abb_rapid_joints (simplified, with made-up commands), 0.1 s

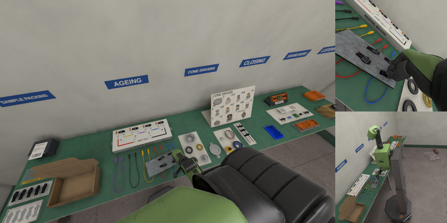R joints -28 5 102 -37 4, 307 -191 36, 0 -4 -100, 100 -1 0, 0, tips 15 43 124, 24 50 125, 6 49 124, -10 41 58. Torso joints 906. Base. Camera 118 -33 857, 57 -28 -77, -44 -90 0
MoveAbsJ [-27.9,5.2,102.1,-37.2,3.6], v10, fine, tool0;
g_MoveTo 0.0;
Set_thumb [14.8,43.3,124.1];
Set_index [23.6,49.7,124.9];
Set_middle [5.9,49.3,124.5];
Set_ring [-9.7,41.4,57.7];
Set_torso [906.5];
Set_base [0.0,0.0,0.0];

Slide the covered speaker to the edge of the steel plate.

MoveAbsJ [-27.9,5.6,102.5,-37.6,3.8], v20, fine, tool0;
Set_thumb [16.3,53.3,120.1];
Set_index [22.2,46.1,123.4];
Set_middle [5.9,46.8,122.5];
Set_ring [-10.6,41.7,57.3];
Set_base [-0.1,0.0,0.0];
